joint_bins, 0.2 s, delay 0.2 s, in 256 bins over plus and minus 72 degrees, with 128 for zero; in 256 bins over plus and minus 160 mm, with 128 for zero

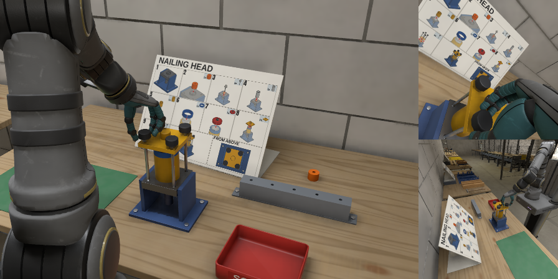R joints -19 8 12 114 -46 47 86, 461 144 223, -1 1 -100, 89 -45 -1, 31, tips 13 17 104, 20 61 105, 5 61 105. Torso joints 567. Base. Camera -174 -268 605, 82 33 -47, 38 -92 0

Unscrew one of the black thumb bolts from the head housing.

125 144 124 104 141 155 154 99 128 128 128 128 128 128 128 128 128 128 128 128 128
